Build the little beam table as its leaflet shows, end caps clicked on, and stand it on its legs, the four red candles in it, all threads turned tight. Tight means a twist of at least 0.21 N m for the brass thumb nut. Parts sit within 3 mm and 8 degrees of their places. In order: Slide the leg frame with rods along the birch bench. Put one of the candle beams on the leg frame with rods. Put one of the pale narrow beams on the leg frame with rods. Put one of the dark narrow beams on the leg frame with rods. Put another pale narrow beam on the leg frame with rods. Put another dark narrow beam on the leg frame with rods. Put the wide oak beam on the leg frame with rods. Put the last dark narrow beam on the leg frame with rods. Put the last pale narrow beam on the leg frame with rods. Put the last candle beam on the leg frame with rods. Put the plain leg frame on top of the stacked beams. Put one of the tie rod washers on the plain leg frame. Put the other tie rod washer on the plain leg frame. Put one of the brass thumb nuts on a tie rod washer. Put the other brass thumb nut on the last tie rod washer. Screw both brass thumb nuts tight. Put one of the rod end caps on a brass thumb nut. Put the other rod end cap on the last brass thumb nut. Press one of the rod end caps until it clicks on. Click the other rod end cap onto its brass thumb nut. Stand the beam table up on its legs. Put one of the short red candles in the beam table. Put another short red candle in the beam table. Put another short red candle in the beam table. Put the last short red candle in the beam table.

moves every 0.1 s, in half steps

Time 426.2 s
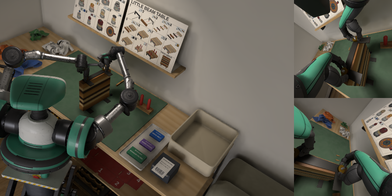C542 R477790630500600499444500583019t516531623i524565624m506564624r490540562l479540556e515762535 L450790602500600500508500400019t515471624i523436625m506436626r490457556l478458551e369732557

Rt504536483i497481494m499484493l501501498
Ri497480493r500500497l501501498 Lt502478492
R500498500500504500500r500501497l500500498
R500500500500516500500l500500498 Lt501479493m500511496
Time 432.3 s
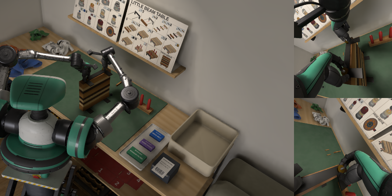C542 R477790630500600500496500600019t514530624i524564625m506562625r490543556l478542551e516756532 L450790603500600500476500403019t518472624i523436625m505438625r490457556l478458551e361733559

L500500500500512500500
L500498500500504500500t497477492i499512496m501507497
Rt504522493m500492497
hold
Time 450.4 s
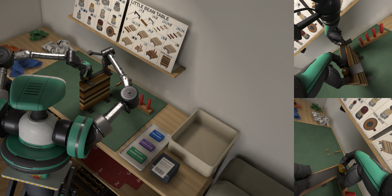C542 R477790630500600500496500600037t515520624i524572625m506572625r490541561l478540554e516755531 L450790603500600500451500413035t515478624i524428626m506429625r490460566l478461559e354738562

Rt500500501r500499503 L500502500i501500500
Rt500502500r500500502
Rr500500502l500500502
Rr500500502
Rr500500502 Li500499500
Rl500500501
Rr500499501
R500496500 L500498500
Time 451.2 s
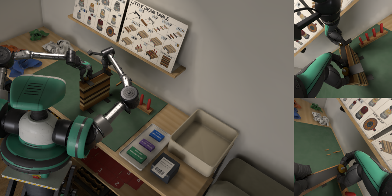C542 R477790630500600500496500600036t515521624i524572625m506572625r490541565l478540558e516755531 L450790603500600500451500413035t515478624i524428626m506429625r490460566l478461559e354738562

R500484500l501500501 L500486500
R500470500 L500470500i499499500
R498458499l501499501 L498458499i500501500e502484489
R496456495500494500500 L491460499i500501500
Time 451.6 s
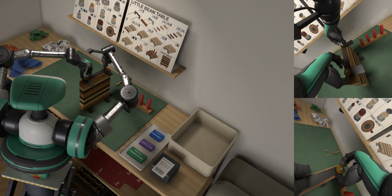C542 R477785631500600500496500600036t515521624i524572625m506572625r490540566l479540559e515753531 L450786603500600499451500413036t515478624i524427626m506429625r490460566l478461559e354737561

R488468488500480500500 L470482508
R477482480500464500500t500499500i500501500m500502500 L443508518t500502500i500498500m500497500
R460490462498444499500 L416534527e427520498
R446484445500430500500m500501500 L398546530e414526493
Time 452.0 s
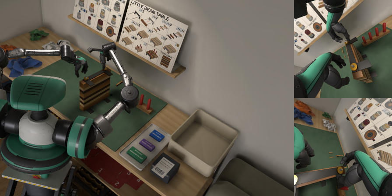C542 R473781627500600500474500597037t515521624i524573625m506573625r490540566l479539559e516754531 L440786606500600500451500413038t515480624i524427626m506426625r490460566l478461559e346738560

R439482431500422500500 L390554528e408532487
R435486425499420502500 L391560524e410540484
R435492425499422502500 L391556524e411542478
R440500429497430501500 L393548523e418544474
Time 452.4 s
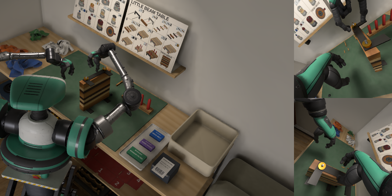C542 R460778613500600500429500570038t515521624i524573625m506573625r490540566l479539559e519757530 L419797612500600500451500413040t515480624i524426626m506426625r490460566l478461559e327746557

R450510443498444499500 L404532520e430538473
R462520454497458501500 L421522516e448526474
R478524471499476502500 L447512511e467516481
R491522483 L470508508
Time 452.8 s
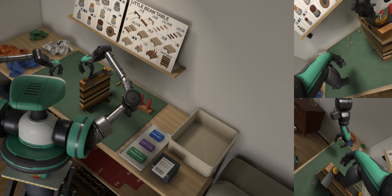C542 R452781603500600500411500545038t515521624i524573625m506573625r490540566l479539559e519760530 L402802615501600500451500413040t515480624i524426626m506426625r490460566l478461559e316751552

L488502505
hold
R498500499
L499500497502500501500
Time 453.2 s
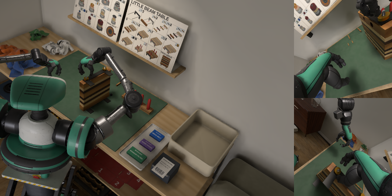C542 R452782603500600500411500545038t515521624i524573625m506573625r490540566l479539559e520761530 L401803616500600499451500413040t515480624i524426626m506426625r490460566l478461559e315752551

hold
L500500500
hold
hold
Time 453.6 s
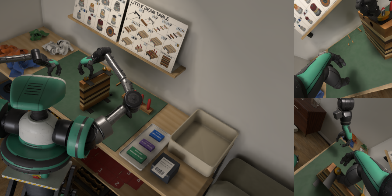C542 R452783603500600500411500545038t515521624i524573625m506573625r490540566l479539559e520761530 L401803616500600500451500413040t515480624i524426626m506426625r490460566l478461559e315752551

R500504500t500501500
R500510500t501506499i499498499m500498499l500500499
R500520500t500501500i500499500m500499500l500500501
R500526500
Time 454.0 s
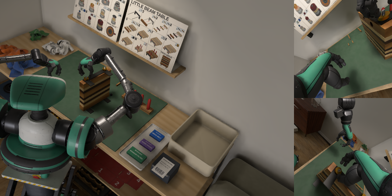C542 R452785603500600500411500545033t515524624i523572625m506572625r490540566l479539559e520762530 L401803616500600500451500413040t515480624i524426626m506426625r490460566l478461559e315752551

R500528500l500500501
R502524501500502500500
R500518500
R500510500t500503500i500497500m500497500
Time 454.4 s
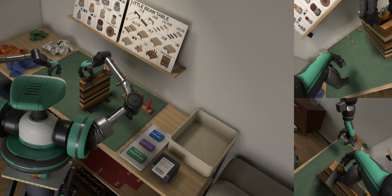C542 R452790603500600500411500546035t515522624i524572625m506572625r490540566l478539560e521764530 L401803616500600500451500413040t515480624i524426626m506426625r490460566l478461559e315752551

Rt500504500i500498500m500498500l501500499
Rt501513497i499494499m500494498r500501498l501500498
Rt502522494i499490498m500490497r500500497l501500497
Rt502522493i499489497m500489496
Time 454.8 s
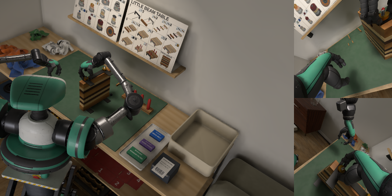C542 R452790603500600500411500546022t516530623i523567625m506567624r490540564l479539558e521765530 L401803616500600500451500413040t515480624i524426626m506426625r490460566l478461559e315752551

Rt503529488i498485495m499487495r500500497l501500497
Rt504534484i497482494m499485494r500500497
Rt504535484i497481494m499484494l501500498
R498498499500502500500m500484493r500500497l500500498
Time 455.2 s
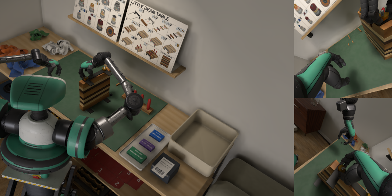C542 R452790603500600500411500546019t516532623i523566625m505565624r490540561l479539555e521765529 L401803616500600500451500413040t515480624i524426626m506426625r490460566l478461559e315752551

R500500500500518500500t504535483i498480493l500500498
R500500500500538500500r500501497l500500498e513484482
R500500500500550500500
R500500500500552500500t505534484i497482494m500485494l500501498
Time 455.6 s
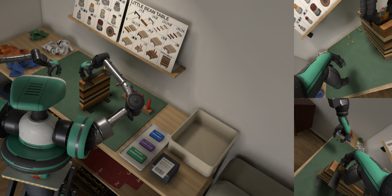C542 R452790603500600500422500563018t513532623i524564625m506565624r490540558l479539553e523762527 L401803616500600500451500413040t515480624i524426626m506426625r490460566l478461559e315753551

R500500500500550500500t507533485i497484494m500485494r500501499
R502500501501548498500t508531486i497485495m500486494
R501500503500532500500t510530487i497487495r500501499l500501499
Rt512528489i497488496m499486494r500501499e498484496
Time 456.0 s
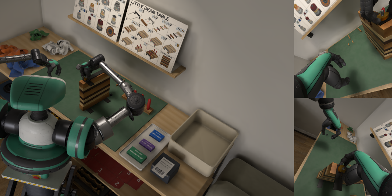C542 R451790602500600500444500583018t509532623i525563624m506566624r490541557l478541551e524759525 L400803615500600500451500413040t515480624i524426626m506426625r490460566l478461559e315753551

Rt512527489l500501499
Rt513526489i497489496r499501499
Rt512526490m500487495r499501499
Rt507514496i498494498m500493497r500501500
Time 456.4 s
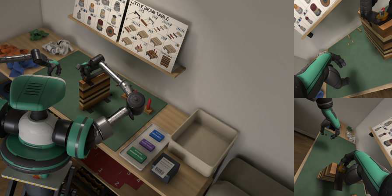C542 R451790603499600500445500583018t510532623i525564624m506566624r490542556l478542551e524758524 L401803616500600500451500413040t515480624i524426626m506426625r490460566l478461559e315752551

Rt499500500i500499500m500499500r501499500
Rt500499500i500501500m499501500
Rt500499500i500502500m500502500
R503500499t501499500i500502500m500502500
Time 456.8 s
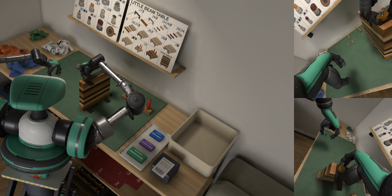C542 R452790603499600500445500584023t510529623i525566625m506567624r491541556l478542550e524758524 L401803616500600500451500413040t515480624i524426626m506426625r490460566l478461559e315752551

Rt500498500i500502500m500503500
Rt502492500i499506500m500505500r499500503l500499501
Rt504492501i499507501m500503501r499499503l501498505
Rt504495501i499505501r500499507l500499504
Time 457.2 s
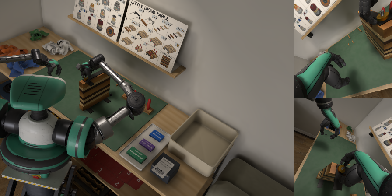C542 R452790603499600500445500584035t512522624i524573625m506572625r490541559l478540553e524758524 L401803616500600500451500413040t515480624i524426626m506426625r490460566l478461559e315752551

Rt503498501i499500501l501499506
hold
Ri500498499r500500502l501499504
Rt501500500r499500502l500500502
Rt502500500m501501500l500500502
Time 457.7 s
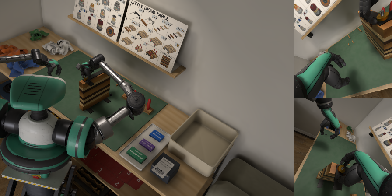C542 R452790603500600500445500584035t514522624i524571625m506571625r490540565l479539559e524758524 L401803616500600500451500413040t515480624i524426626m506426625r490460566l478461559e315752551

Rr500500502
R500502500500496500500
R497502501499470497500r500500501
R496502502499440497500
R498502503500422500500m499500500
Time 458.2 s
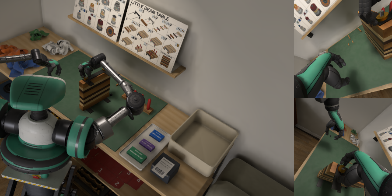C542 R451790603501600499430501572035t516522624i524571625m507572625r490540566l479539560e523760526 L401803615500600500451500413040t515480624i524426626m506426625r490460566l478461559e315752551

R501502503501424503500t499500500i500501500
R502502501502450501500t499504499i499499500m499498499r500500499l500500499
R500502500502478501500t499510499i499496500m500495499r500500497l500500497
Rt500519495i499491498m500490497
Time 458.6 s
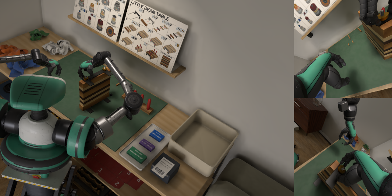C542 R451790603501600500409500542031t517525624i523570625m506570625r490540565l478539559e521764530 L401803616500600500451500413040t515480624i524426626m506426625r490460566l478461559e315752551

Rt501528491i499486497m500486496r500500497l501500497
Rt502523492m500490496r500500497l501501498
Rt499500501i500501501m500499501r500500503l500500502
Rt500515496i499495499m500492498r500500502l500500501
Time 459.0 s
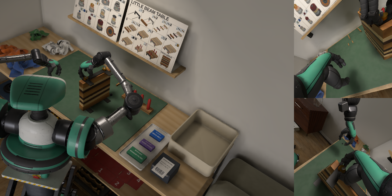C542 R451790603500600500409500542021t517530623i524566624m506566624r490540562l479540556e521764530 L401803616500600500451500413040t515480624i524426626m506426625r490460566l478461559e315752551

Rt502530487i498487496m499485494r500501499l500500499
Rt503536483i498484494m499483492r500500497
Rt503537482i498482494m499480491r500500497
Rr500500497l501501498
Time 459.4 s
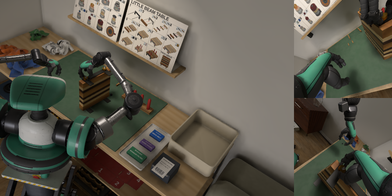C542 R451790603500600500409500542018t517532623i524564624m505566624r490540561l479540555e521764530 L401803616500600500451500413040t515480624i524426626m506426625r490460566l478461559e315752551

R499500502500504500500t503535483l501501498
R499500502498522499500r500501497l500501498
R501500503498542499500i497485495r500501497l500500498e514484480
R502500501500554500500t503533484i497487495m500481492l500500498
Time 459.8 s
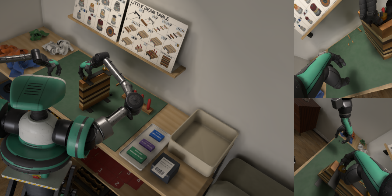C542 R451790603500600500418501558018t515532623i525563624m506566624r490541558l479541553e522763529 L401803616500600500451500413040t515480624i524426626m506426625r490460566l478461559e315752551

R502502501500556500500t504532486i497488496m500482493r500501498l500501498
R503502502500554500500t505531486i497489496
R502502504500550500500t507529488i497490497r499501499e504476486
R504502505501534498500t508528488i498491497m499483493r499501499
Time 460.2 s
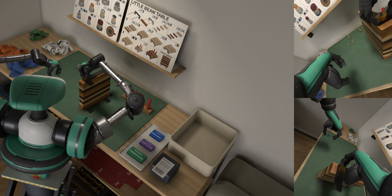C542 R451790603500600500443500582019t512531623i524563624m507567625r490542556l478542551e524759525 L400803615500600500451500413040t515480624i524426626m506426625r490460566l478461559e315752551

R505502503t508527489m499482493
Ri498491497m499483493
Rt507526490r500501500
hold
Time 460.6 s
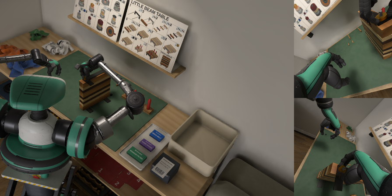C542 R451790603500600500445500584019t515531623i524563624m507567625r490543556l478542551e524758525 L400803616500600500451500413040t515480624i524426626m506426625r490460566l478461559e315752551

Rt503514496i499495499m499491497
Rt499500500i501500500m500499500r500499500
Rt499499500i500501500m500501500
Rt499499500i500502500m500502500
